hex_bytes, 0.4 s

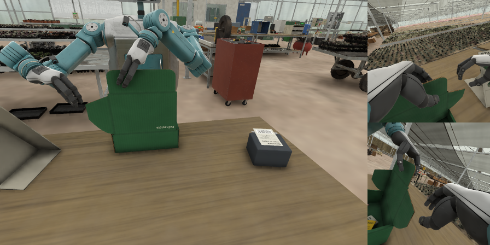R -327 242 539, 52 85 -3, 66 -43 -61, 30, tips 15 24 124, 22 69 125, 4 69 125. L -185 180 581, -52 85 -9, -17 0 98, 36, tips 15 -22 124, 21 -73 126, 4 -73 126. Base. Camera 1287, 2 49 87, 100 -3 0

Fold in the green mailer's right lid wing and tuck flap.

73077091C77A7BB494B128008008008008008008008008008008008008008008009F0800800800800800800800800800800800800
